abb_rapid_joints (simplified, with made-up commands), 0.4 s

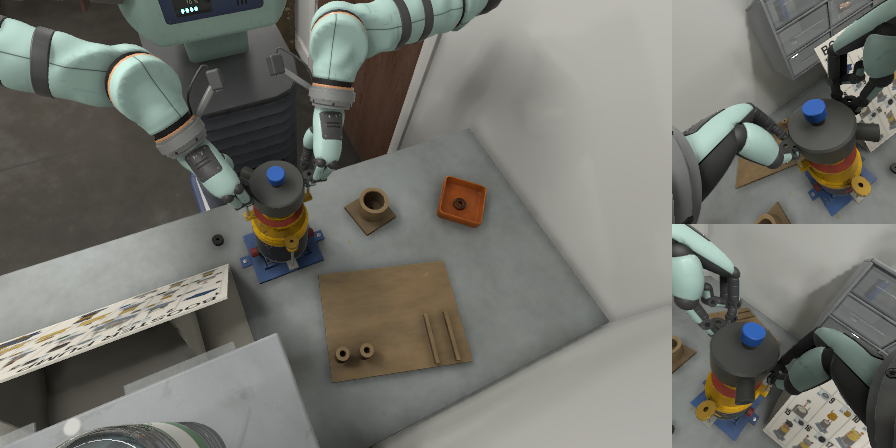R joints 116 64 -103 122 77 -51 113, 493 -69 257, -4 32 -95, 99 10 0, 4, tips 14 26 104, 13 48 105, 6 38 53. L joints 89 55 -68 119 82 -81 114, 492 31 258, -4 -33 -94, -100 9 1, 2, tips 14 -29 104, 13 -49 105, 5 -38 53. Torso joints 228. Base. Camera 804 -100 760, -38 25 -89, 40 91 8
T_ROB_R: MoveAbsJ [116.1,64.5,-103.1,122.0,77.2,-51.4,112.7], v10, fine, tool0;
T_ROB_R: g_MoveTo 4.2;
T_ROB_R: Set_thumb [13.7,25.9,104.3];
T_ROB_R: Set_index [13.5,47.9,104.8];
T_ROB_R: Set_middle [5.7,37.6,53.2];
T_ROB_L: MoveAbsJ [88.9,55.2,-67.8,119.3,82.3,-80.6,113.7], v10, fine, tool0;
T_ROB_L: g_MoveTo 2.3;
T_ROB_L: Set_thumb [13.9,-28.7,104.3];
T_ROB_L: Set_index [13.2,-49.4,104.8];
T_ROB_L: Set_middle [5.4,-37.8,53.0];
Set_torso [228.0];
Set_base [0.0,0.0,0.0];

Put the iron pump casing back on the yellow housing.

T_ROB_R: MoveAbsJ [114.0,64.1,-103.1,122.3,74.0,-51.3,114.4], v40, fine, tool0;
T_ROB_R: g_MoveTo 0.0;
T_ROB_R: Set_thumb [13.0,50.8,93.6];
T_ROB_R: Set_index [18.5,23.5,91.7];
T_ROB_R: Set_middle [5.7,37.6,53.0];
T_ROB_L: MoveAbsJ [87.3,55.1,-68.2,119.6,80.1,-80.0,113.7], v40, fine, tool0;
T_ROB_L: g_MoveTo 0.0;
T_ROB_L: Set_thumb [14.3,-52.8,93.6];
T_ROB_L: Set_index [18.1,-26.2,93.4];
T_ROB_L: Set_middle [5.4,-37.8,52.9];
